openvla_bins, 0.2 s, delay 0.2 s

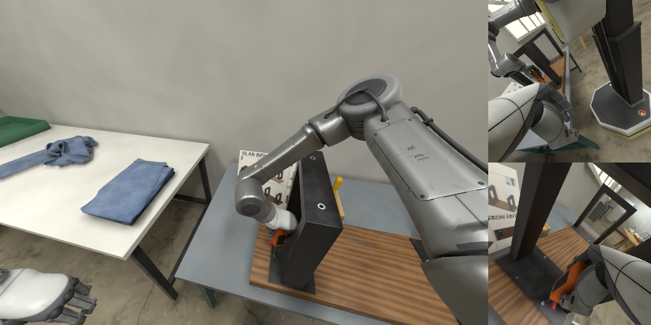R 123 245 563, 0 78 62, 100 1 -2, 36, tips 14 24 134, 26 75 136, 7 77 136, -11 68 132. L -367 327 346, 0 79 61, -100 6 -8, 22, tips 15 -32 134, 26 -70 135, 7 -69 135, -11 -44 71. Base. Head -2 37. Camera 1421, 0 -79 -61

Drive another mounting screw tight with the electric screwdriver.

128 130 130 128 128 128 51 128 128 128 128 128 128 128 128 128 128 127 129 128 128 128 128 128 128 54 128 128 128 128 128 128 128 128 128 128 128 128 128 128 128 128 128
